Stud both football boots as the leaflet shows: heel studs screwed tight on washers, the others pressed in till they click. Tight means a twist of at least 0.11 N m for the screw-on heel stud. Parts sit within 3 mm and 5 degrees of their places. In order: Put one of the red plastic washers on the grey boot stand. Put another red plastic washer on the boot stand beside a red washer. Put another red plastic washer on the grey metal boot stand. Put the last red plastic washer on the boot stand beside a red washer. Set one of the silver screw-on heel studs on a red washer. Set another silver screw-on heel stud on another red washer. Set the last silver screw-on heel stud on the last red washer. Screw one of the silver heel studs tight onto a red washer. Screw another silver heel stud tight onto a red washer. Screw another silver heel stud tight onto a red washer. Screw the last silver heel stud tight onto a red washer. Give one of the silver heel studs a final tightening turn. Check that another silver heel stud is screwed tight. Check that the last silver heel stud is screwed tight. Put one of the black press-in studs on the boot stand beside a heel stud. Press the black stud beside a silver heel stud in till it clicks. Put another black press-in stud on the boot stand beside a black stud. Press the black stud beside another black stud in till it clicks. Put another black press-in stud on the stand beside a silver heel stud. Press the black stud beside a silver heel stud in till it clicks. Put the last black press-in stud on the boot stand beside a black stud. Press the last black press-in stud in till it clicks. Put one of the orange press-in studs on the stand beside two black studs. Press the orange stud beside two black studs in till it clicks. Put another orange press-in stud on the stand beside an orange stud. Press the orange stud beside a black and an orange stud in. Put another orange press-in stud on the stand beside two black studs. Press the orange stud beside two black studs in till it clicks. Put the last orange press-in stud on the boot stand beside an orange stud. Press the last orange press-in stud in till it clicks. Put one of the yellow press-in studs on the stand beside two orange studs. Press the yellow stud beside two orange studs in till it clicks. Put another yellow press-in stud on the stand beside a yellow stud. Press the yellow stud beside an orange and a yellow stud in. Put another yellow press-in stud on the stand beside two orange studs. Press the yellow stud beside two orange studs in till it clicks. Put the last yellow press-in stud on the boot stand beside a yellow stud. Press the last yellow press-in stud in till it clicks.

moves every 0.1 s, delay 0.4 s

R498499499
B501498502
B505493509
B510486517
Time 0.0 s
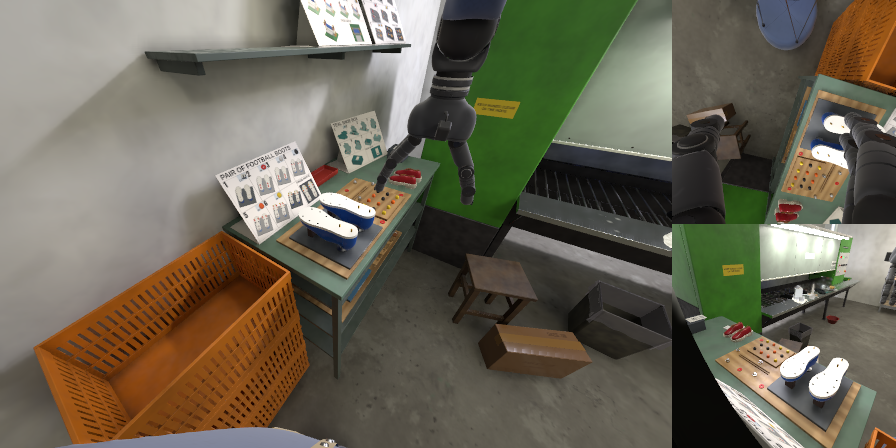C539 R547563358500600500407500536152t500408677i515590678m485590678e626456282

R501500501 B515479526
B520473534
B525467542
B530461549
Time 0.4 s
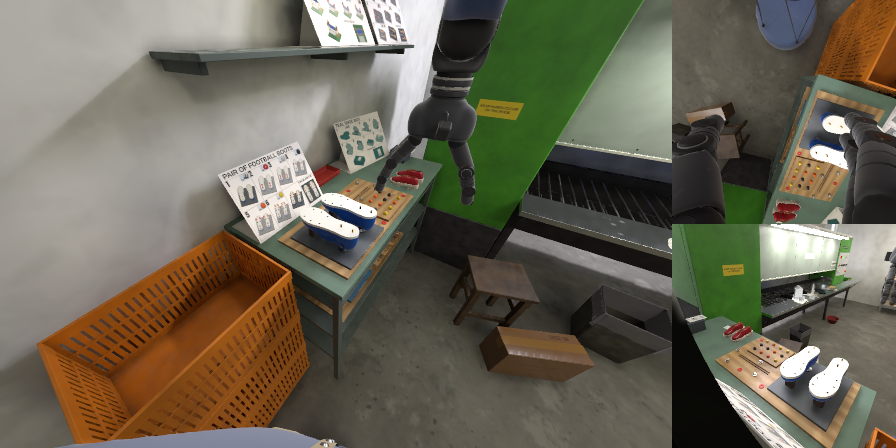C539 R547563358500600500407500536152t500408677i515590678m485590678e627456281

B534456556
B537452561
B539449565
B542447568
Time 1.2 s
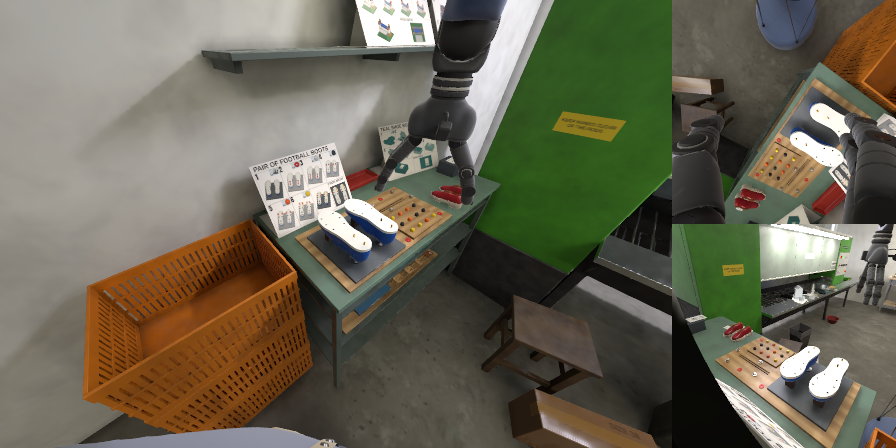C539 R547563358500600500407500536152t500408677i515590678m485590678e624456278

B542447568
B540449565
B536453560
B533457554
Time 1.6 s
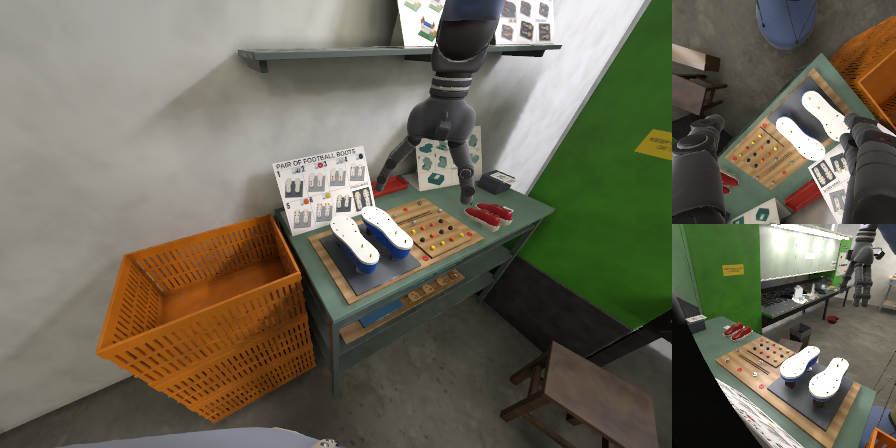C539 R547563358500600500407500536152t500408677i515590678m485590678e623456278

B529462548
B524467541
B519474533
B515481524
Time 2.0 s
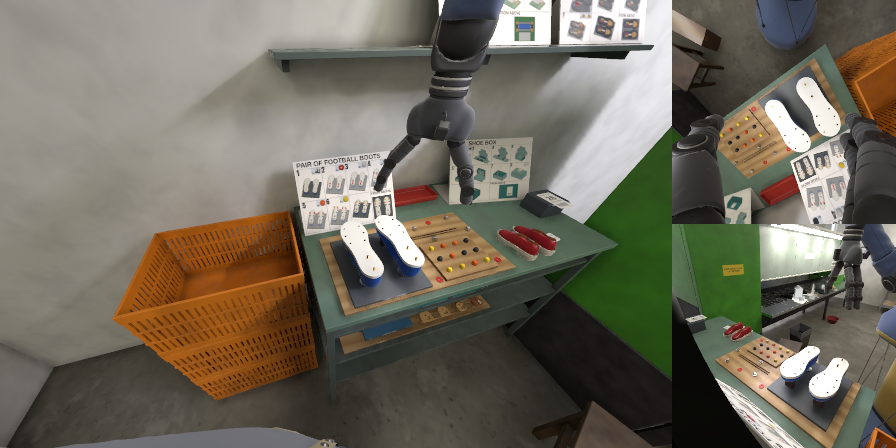C539 R546563358500600500407500536152t500408677i515590678m485590678e623456279

B510487515
B504494507
hold
hold
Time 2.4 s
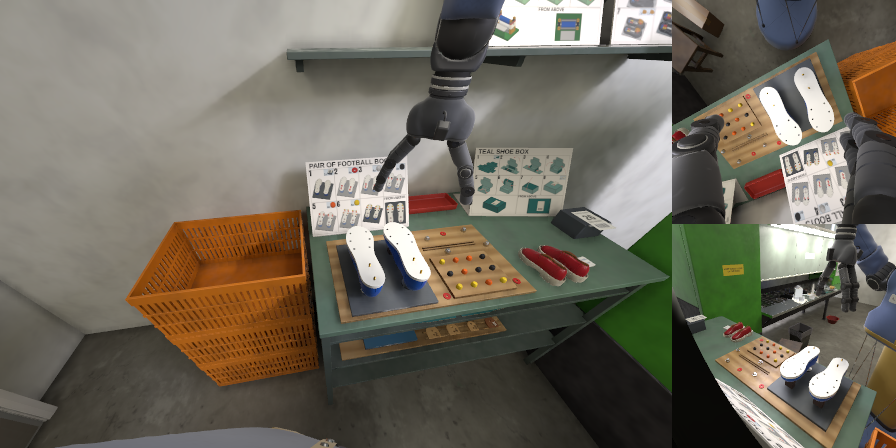C539 R546563357500600500407500536152t500408677i515590678m485590678e624456280

hold
hold
hold
hold
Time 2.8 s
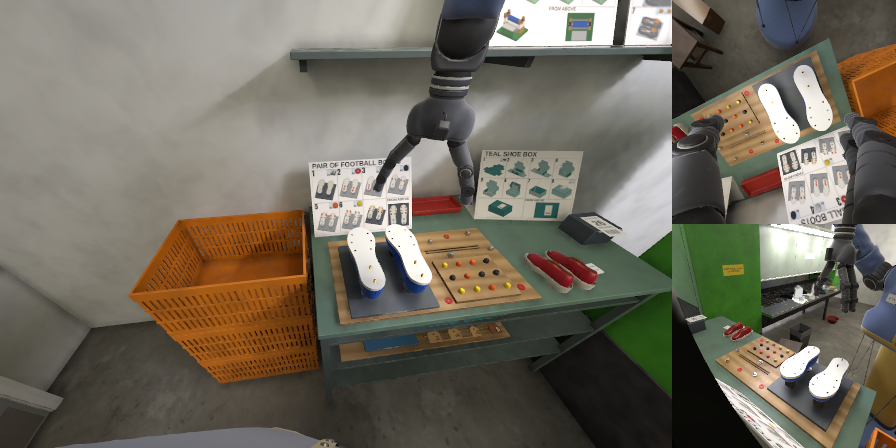C539 R546563357500600500407500536152t500408677i515590678m485590678e625456282

hold
hold
hold
R498499499
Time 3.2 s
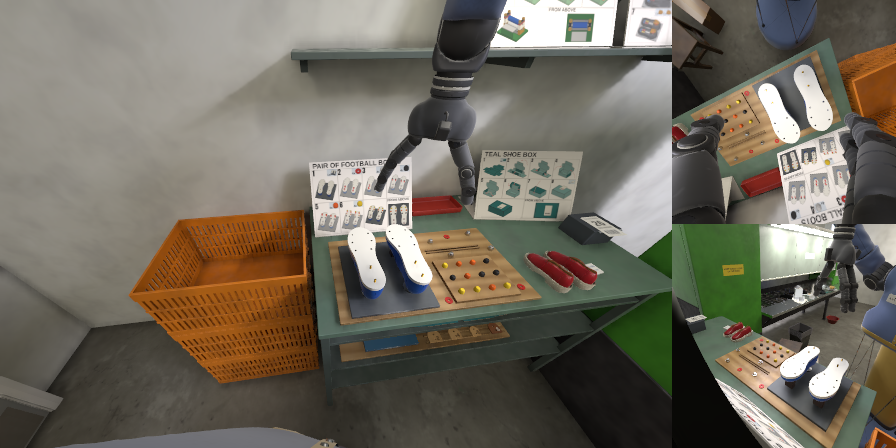C539 R547563358500600500407500536152t500408677i515590678m485590678e626456282

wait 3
R501495502t500503500i500497500m500497500
R505492506t500512500i500489500m500489500
R514493513500499500500i500488500m500488500
R523497521t500510499i500489499m500489499
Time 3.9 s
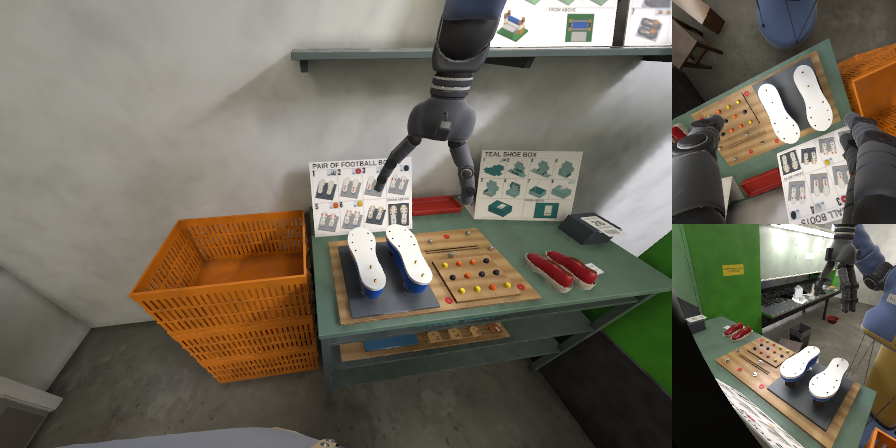C539 R547563357500600500407500536152t500408677i515590678m485590678e626456282

R530499528500499500500t500508499i500490499m500490499e502504503
R534500532t500507500i500489500m500489500e500503504
R536501534501498499500t500506500i500488500m500488500
R536503534501498499500t500506500i500488500m500488500
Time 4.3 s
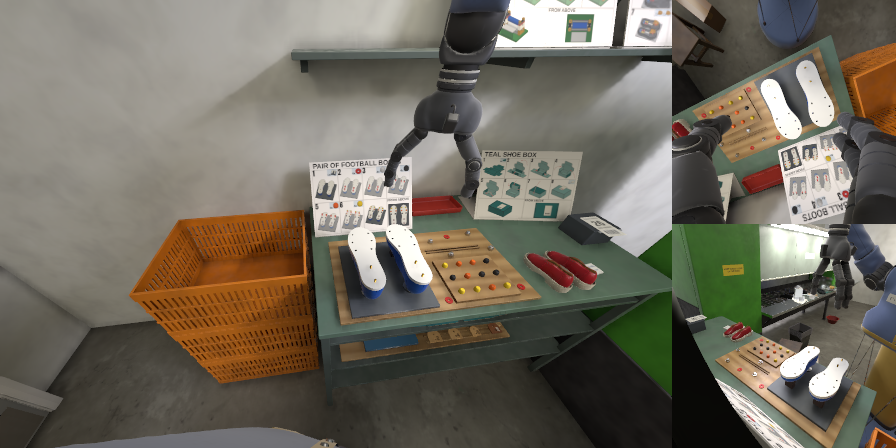C539 R551561362500600500406500535137t500419677i515579679m485579679e626456281

R536506534501498499500t500507500i500488500m500488500
R536509534501498499500t500508500i500488500m500488500e498509513
R535513533501498499500t500508500i500488500m500488500e497510515
R534516532501498499500t500509500i500488498m500488498e499513517
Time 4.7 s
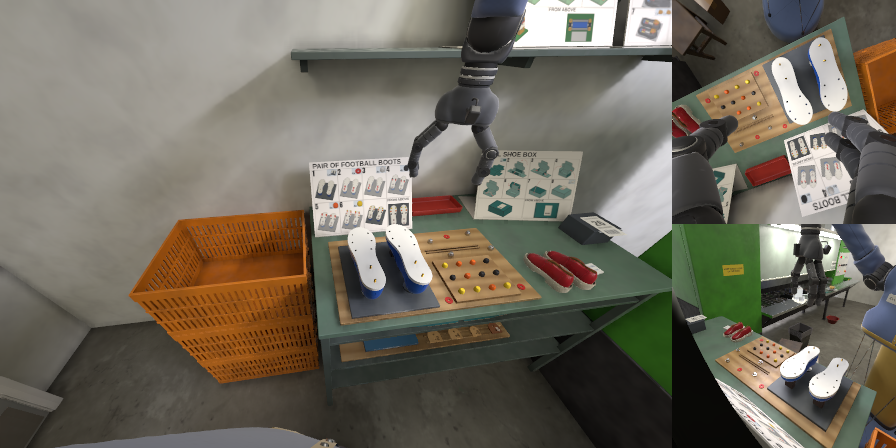C539 R566562376499600499406499533116t500428677i515566678m485566678e627458283

R533520531501498499500t500509500i500488492m500488492e500516519
R532524530501498499500t500510500i500488487m500488487
R529529528501498499500t500510500i500488485m500488485
R527532526502498499500t500510498i500489489m500489489
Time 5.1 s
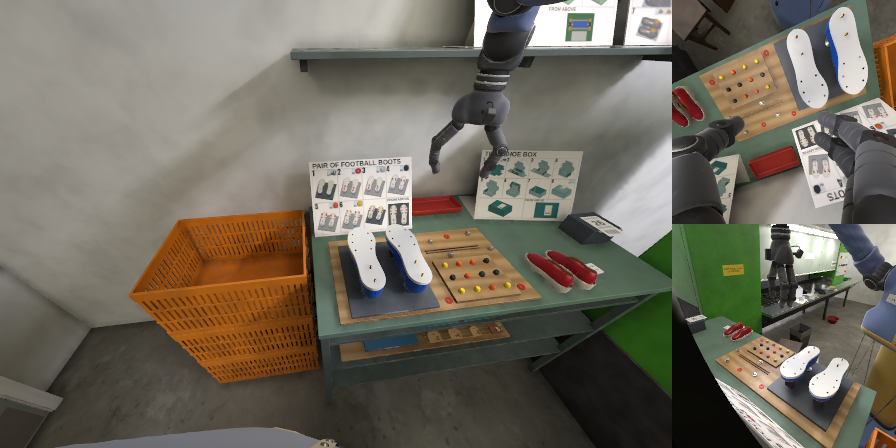C539 R582567390499600499405499531092t500437677i515552678m485552678e626462288

R525535524502498498500t500512490i500489494m500489494
R523539521501498499500t500512485i500490498m500490498e502525521
R518542519501498499500t500512485i500494500m500494500e508533522
R516544516501498499500t500510490i500495500m500495500e514541521
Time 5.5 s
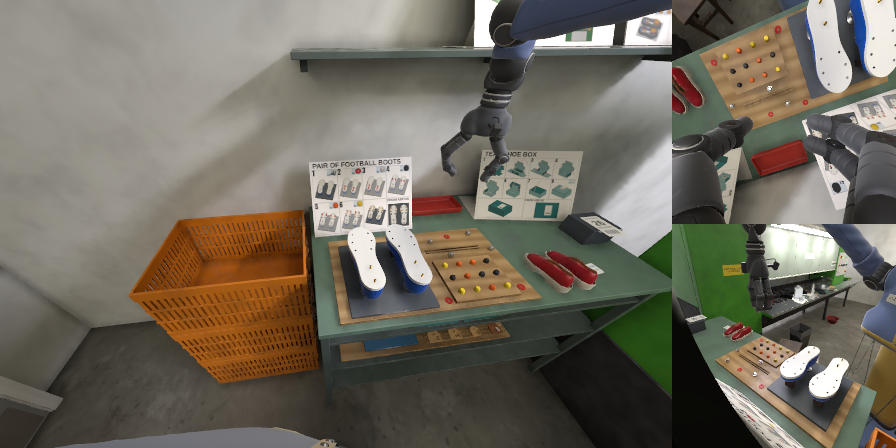C539 R596578403499600499404499528064t500448677i515535664m485535664e626469296

R514547513501498499500t500508496i500495500m500495500
R512549511501498499500t500507499
R508548509t500506500e513543516
R506549507501498500500t500506500e514545515
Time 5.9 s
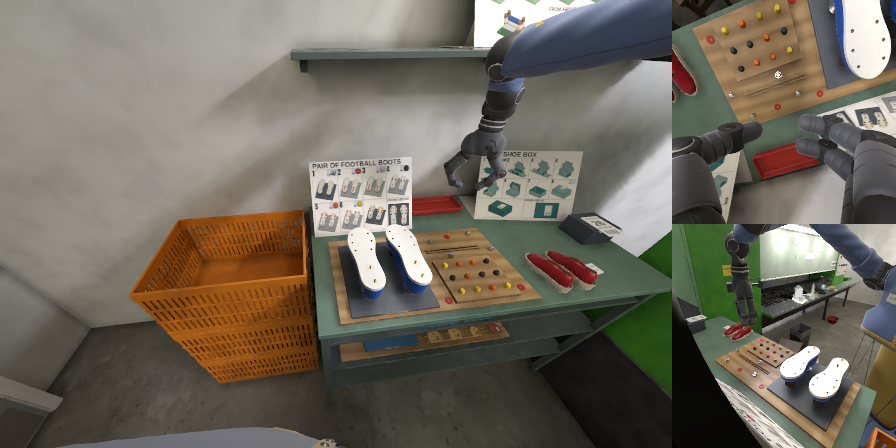C539 R606596412499600499403500525039t500464661i515525660m485525660e628480305

R504549504501498500500t500503499e509538513
R502547503t500506497i500495498m500495498e505533512
R500541502501499499500t500501500i500499500m500499500e509538510
R500534501t500505498i500496498m500496498e510537508
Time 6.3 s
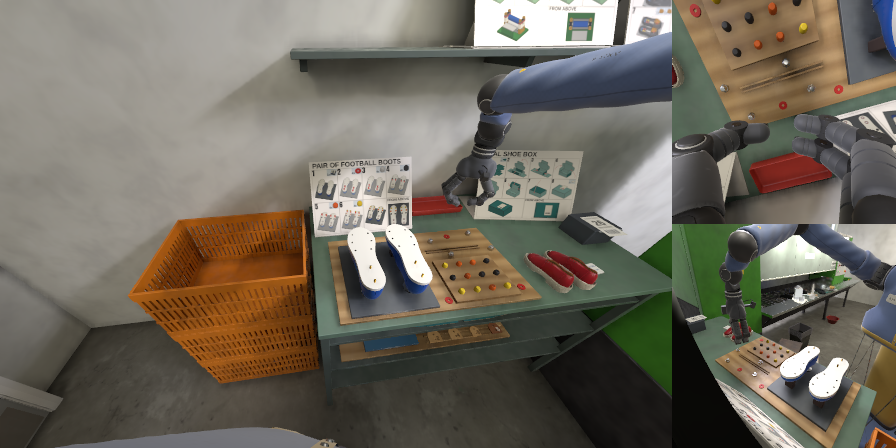C539 R611617417500600499403500522026t500473659i515521660m485521660e633496312

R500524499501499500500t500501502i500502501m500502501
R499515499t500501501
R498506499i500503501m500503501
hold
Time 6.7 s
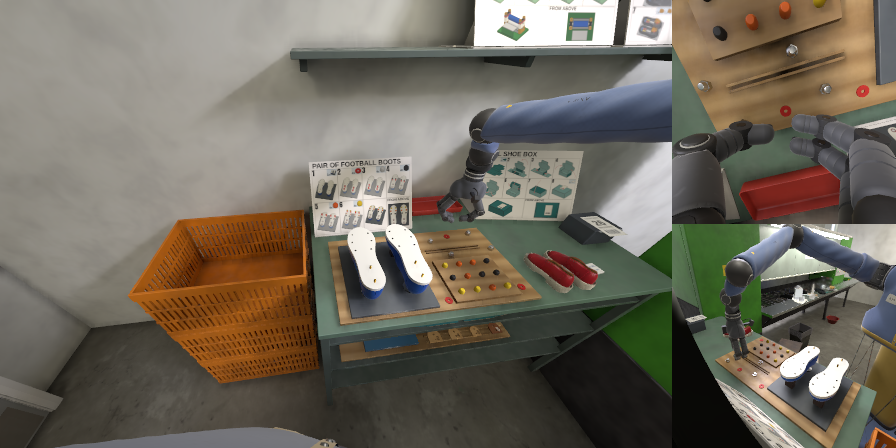C539 R613637418500600499402500520019t500477657i515518659m485518659e637511317

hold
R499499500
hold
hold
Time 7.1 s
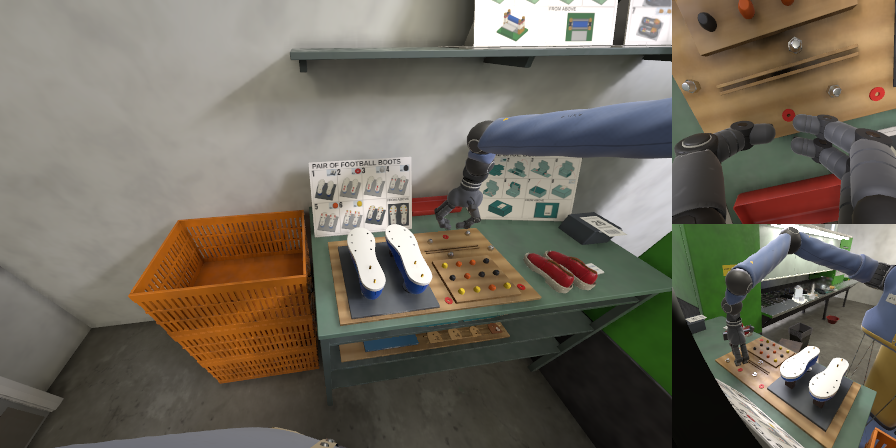C539 R613643418500600500402500519019t500478658i515520660m485520660e639518318

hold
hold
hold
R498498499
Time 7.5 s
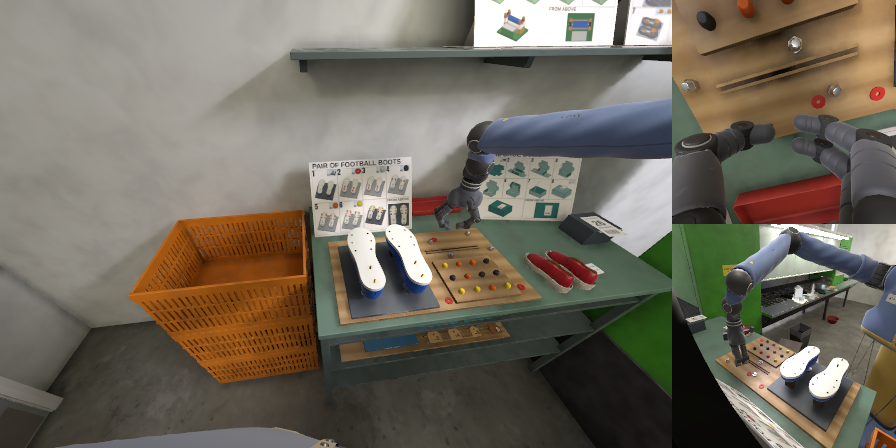C539 R613643419500600500402500519020t500478659i515520660m485520660e639518318

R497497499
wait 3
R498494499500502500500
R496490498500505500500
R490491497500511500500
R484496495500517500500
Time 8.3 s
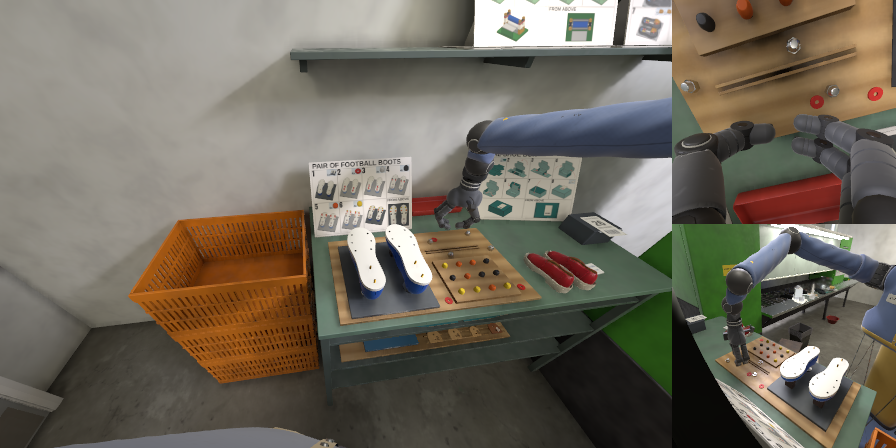C539 R612643418500600500402500519020t500478659i515520660m485520660e639518318

R480500495500524500500
R479503494500529500500e499512505
R479508494499532500500
R480511495500533500500
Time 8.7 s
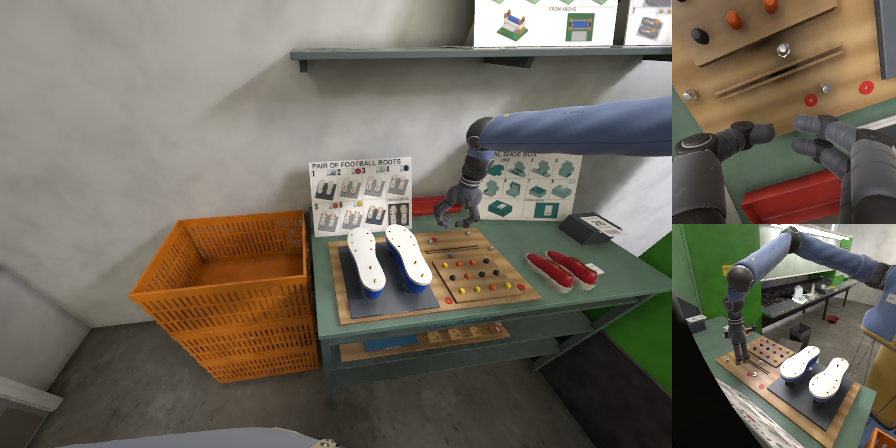C539 R610640418500600500405500531020t500478659i515520660m485520660e639517317

R485515495500530500500
R491516497500525500500
R495513498500516500500
R497509499500508500500
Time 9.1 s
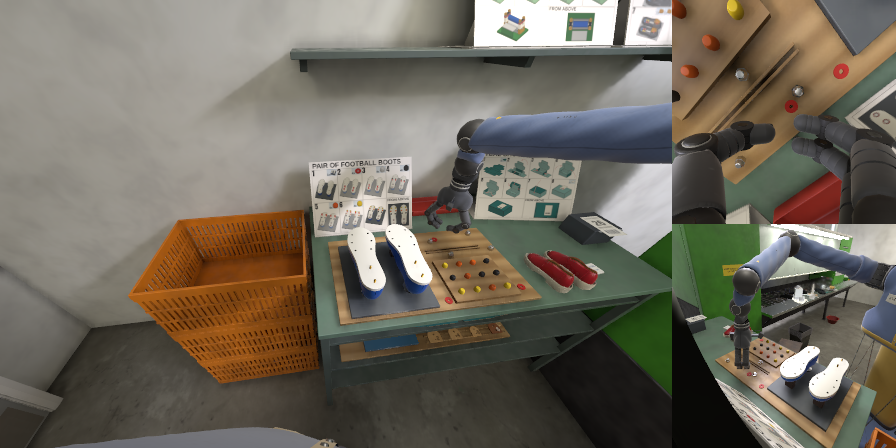C539 R602643416500600500427500568020t500478659i515520660m485520660e640521318

R498504500500503500500
hold
R499499499
hold
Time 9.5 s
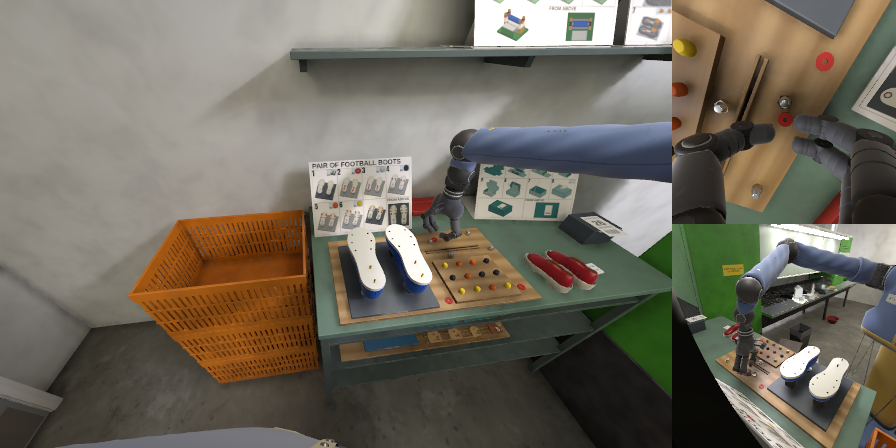C539 R598649414500600500452500588020t500478659i515520660m485520660e641529319

hold
hold
R499507500e497504503
R500516500
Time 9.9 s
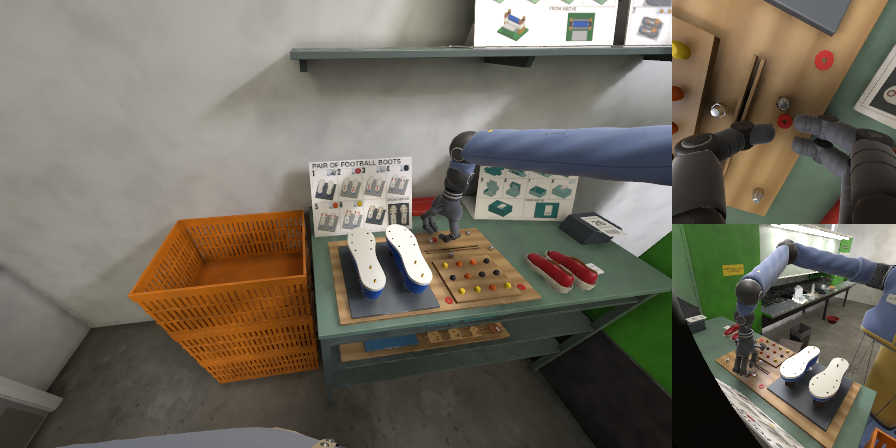C539 R598650414500600500453500588020t500478659i515520660m485520660e641531320

R500516499
R500510499
R499503499
hold
hold
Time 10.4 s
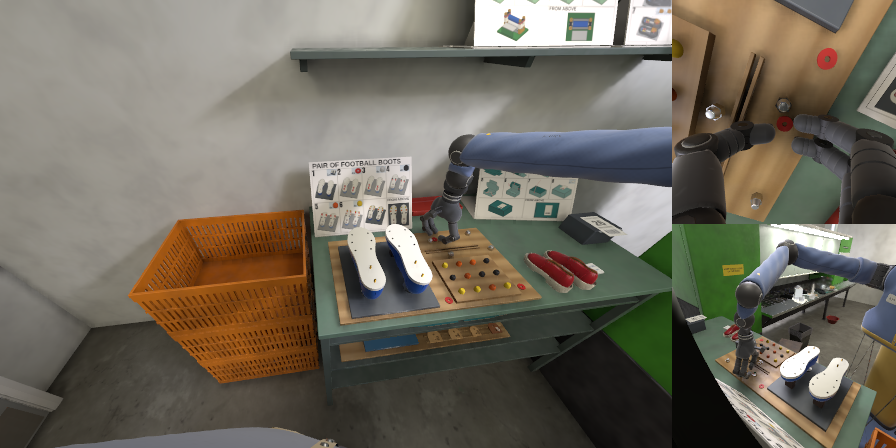C539 R599654415500600500453500588020t500478659i515520660m485520660e641532320

hold
hold
R499501499
hold
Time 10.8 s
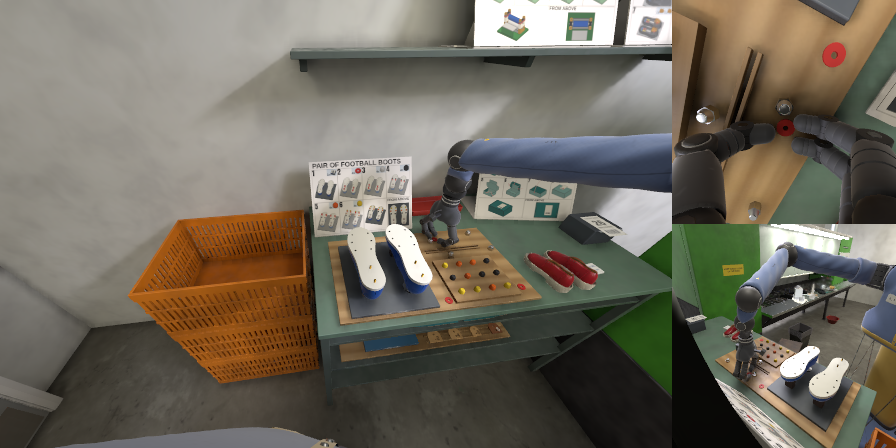C539 R599657415500600500453500588020t500478658i515520660m485520660e641533320

R499502500m500500501
Ri500500501
hold
R499501499t500499501i500501501m500501501
hold
R499500499
R499499499t500504501i500497501m500497501
R499498499t500505501i500496501m500496501
Rt500505500i500495500m500495500
Rt500504500i500495500m500495500
Rt500504500i500495500m500495500
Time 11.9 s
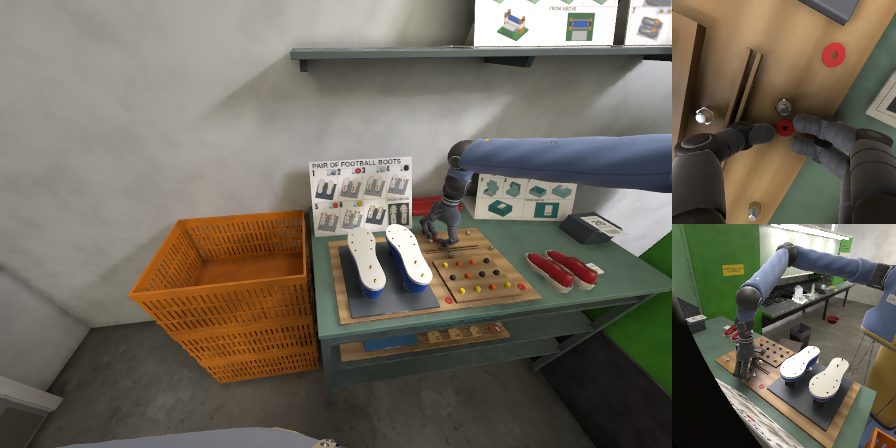C539 R599657415500600500453500588019t500478658i515520660m485520660e641534321

Rt500500499i500498500m500498500
Ri500499499m500499499
Rt500502498i500498498m500498498
Rt500502498
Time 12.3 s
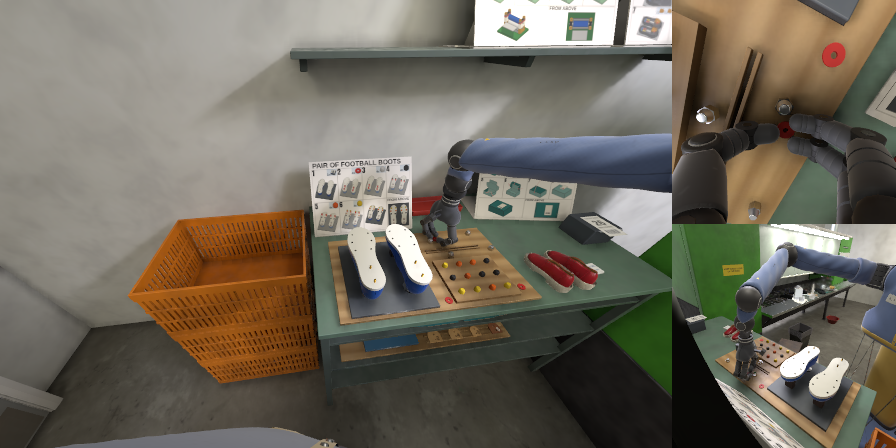C539 R599656415500600500453500588010t500483659i515515660m485515660e641533320

Rt500504499i500497499m500497499
hold
hold
R498494499t500503498
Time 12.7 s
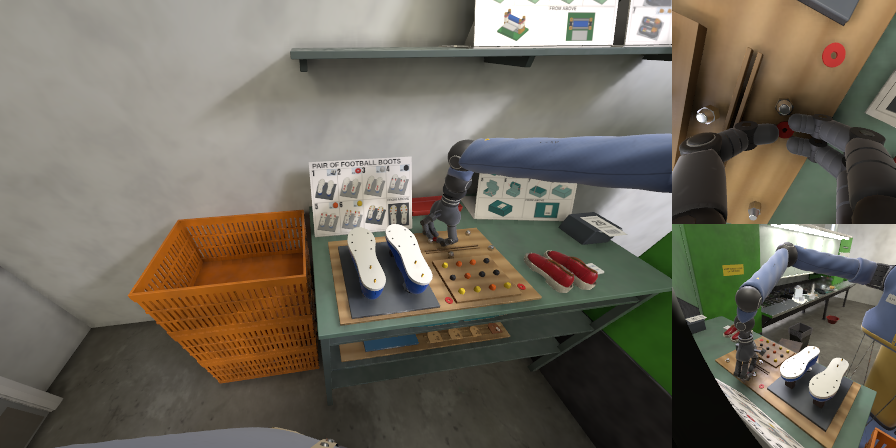C539 R599657415500600500453500588010t500482659i515514660m485514660e641533320

R498488499500498500500
R498480498500495500500
R497472496500492500500
R493461490500488500500e500475494
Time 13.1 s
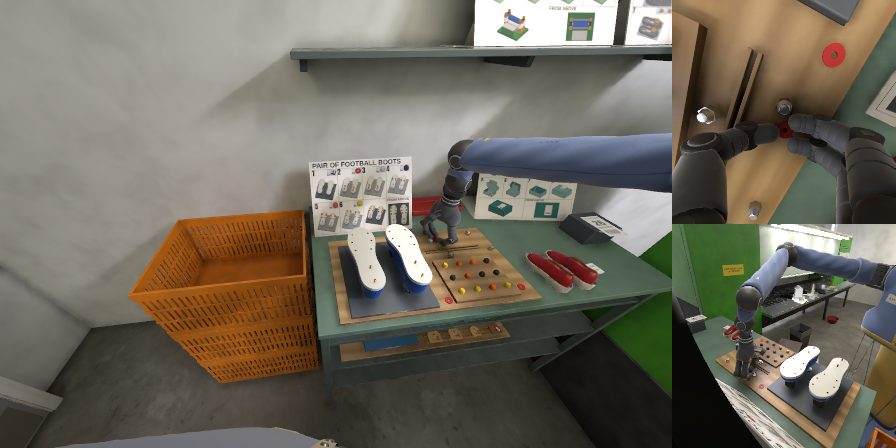C539 R599656415500600500453500588009t500483659i515514660m485514660e641533320

R488455482500484500500e502467489
R482456474500481500500
R478462467499479500500e502465485
R475469462499478500500e499460484
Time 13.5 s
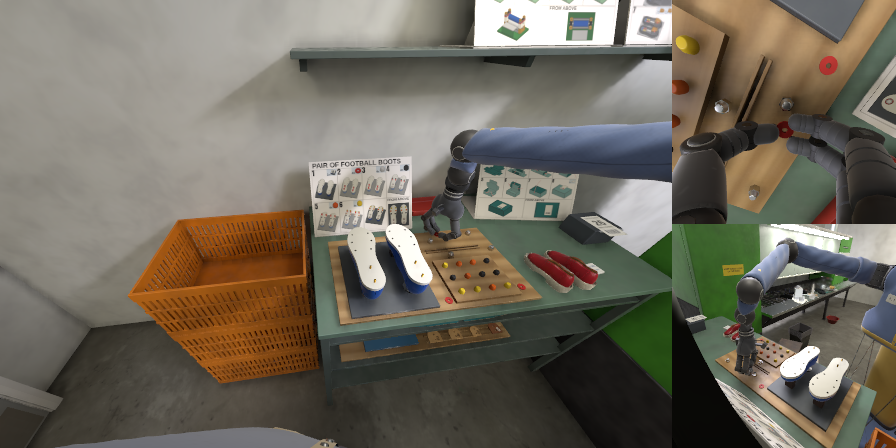C539 R598647413500600500445500584009t500482659i515514660m485514660e641529319

R473475459499478500500e501467484
R471481457499477500500e504478485
R471485456499476500500e505484486
R470489454499477500500e505487488
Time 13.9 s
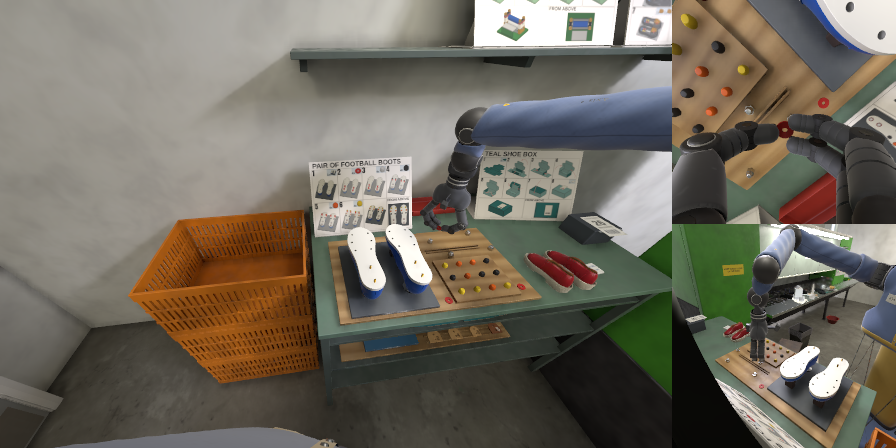C539 R590630402500600501424500565009t500482659i515514660m485514660e643514312

R470492454499477500500e505489489
R469494454499478501500e503491491
R469496455498480501500e501492494
R471498458498482500500e501494496
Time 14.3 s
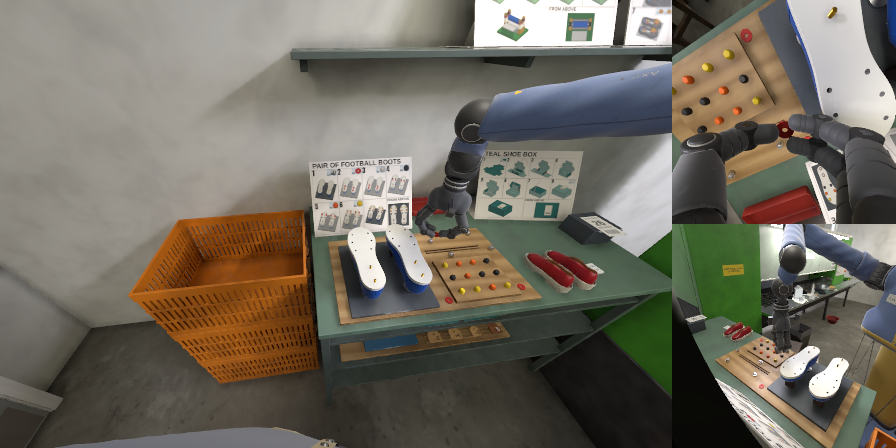C539 R579623383501600501406500535009t500482659i515514660m485514660e645501305

R474500463499485500500e500497498
R479501469499488500500e500499499
R484501477499491501500
R490503486
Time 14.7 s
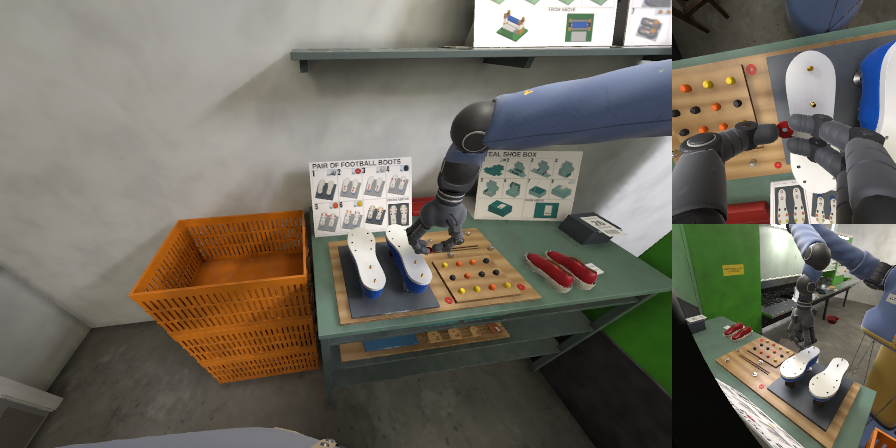C539 R567621364500600501400500505009t500482659i515514660m485514660e646496301

R495504494499498500500
R497503498
hold
hold
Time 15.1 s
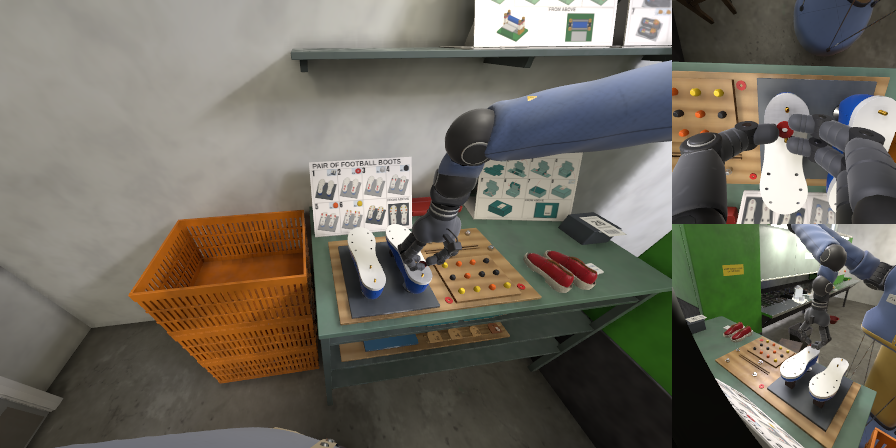C539 R560622353500600501401500489009t500482659i515514660m485514660e645494300

hold
hold
hold
hold
hold
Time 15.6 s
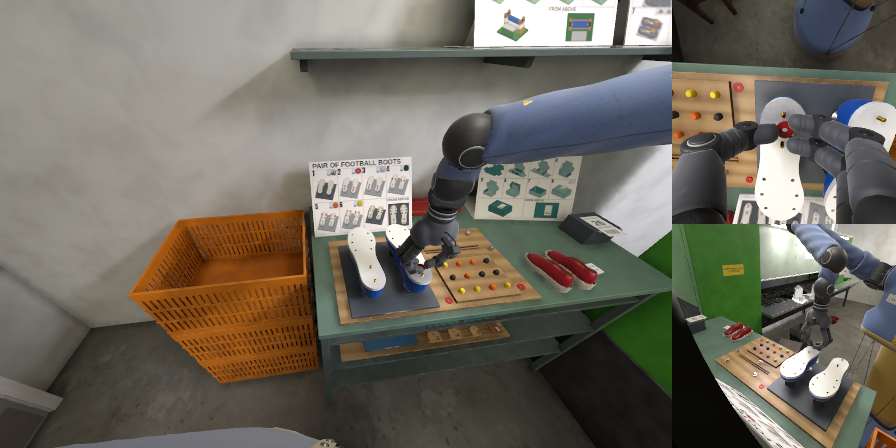C539 R559623352500600500401500488009t500482659i515514660m485514660e645495301

hold
R500501494
R502503489
R502504490
R500503495
R499503498
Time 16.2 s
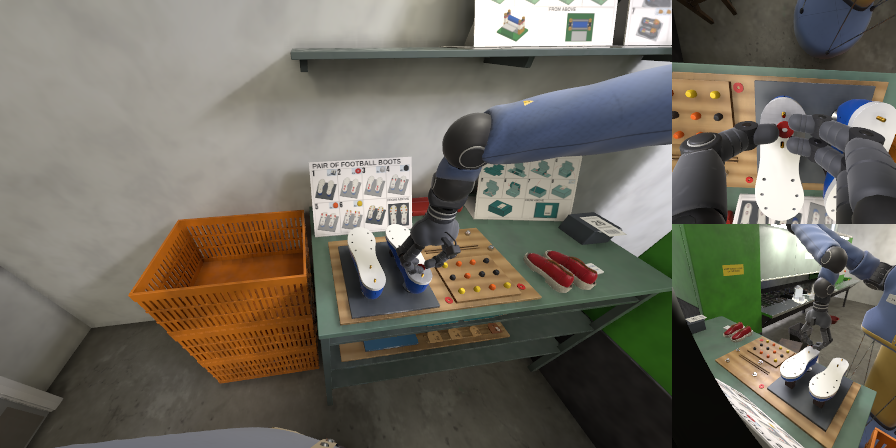C539 R559623352500600500401500488009t500482659i515514660m485514660e645495301

R499503499
R499503499
R498502499
R498501499
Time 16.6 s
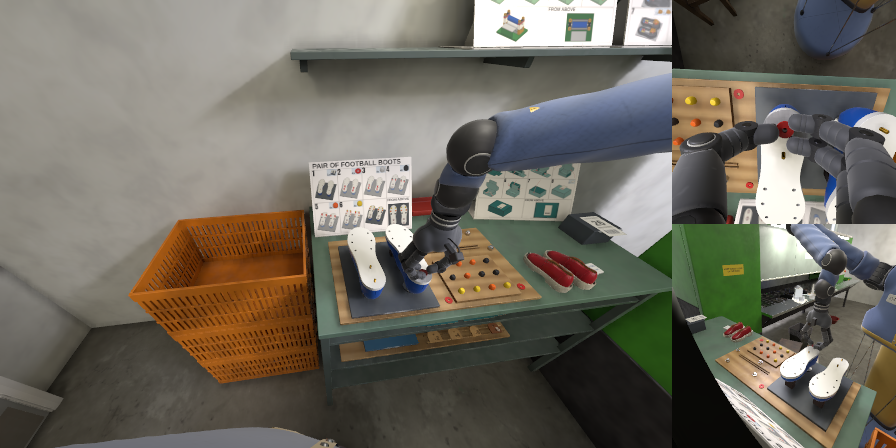C539 R560625349500600500401500488009t500482659i515514660m485514660e647496300

hold
R499499500
hold
hold
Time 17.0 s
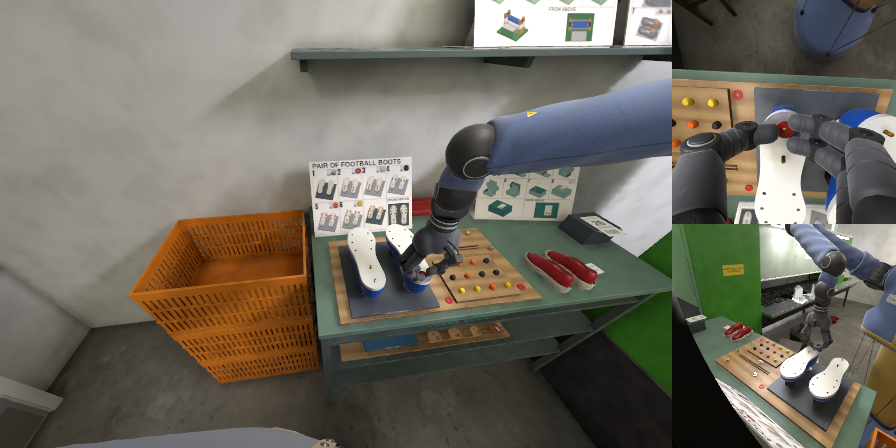C539 R560627348500600500401500488009t500482659i515514660m485514660e647497301

hold
R499501499e502500499
R499504499
R498504499
R498504500
hold
